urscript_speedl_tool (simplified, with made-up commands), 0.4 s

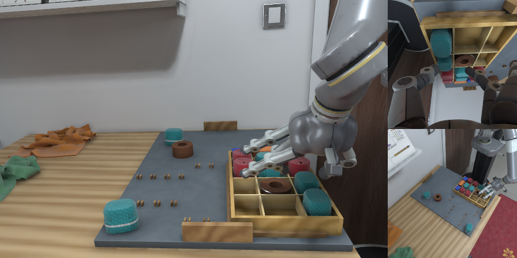R 218 291 565, 0 86 51, -99 -8 15, 60, tips 0 -43 175, 30 124 157, 0 41 178, -30 125 157. Camera 423, -2 31 95, 100 6 0

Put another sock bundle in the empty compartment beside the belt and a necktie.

speedl(in_tool([-0.181, 0.187, 0.093, -0.10, 0.28, 0.73]), a=5)
rq_move(153)
set_thumb([0.000, 0.000, 0.000])
set_index([0.000, 0.000, 0.000])
set_middle([0.000, 0.000, 0.000])
set_ring([0.000, 0.000, 0.000])
